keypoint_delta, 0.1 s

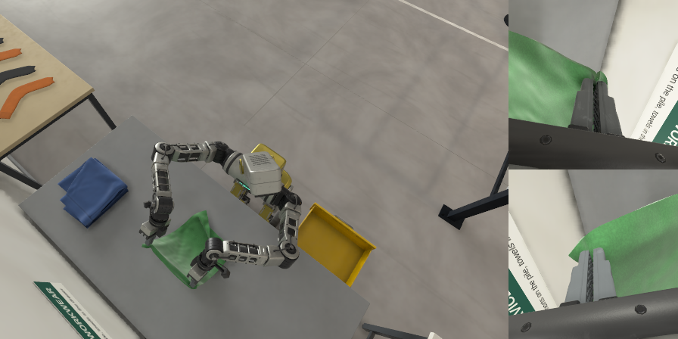R -361 1129 191, -40 77 -50, 48 64 60, 3. L -167 1131 38, -39 77 -50, -48 -64 -60, 4. Base. Camera 2217, 5 91 42, 100 -6 0

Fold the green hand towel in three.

R514479518501501500496496495 L514479517501501500496496495 B500500500
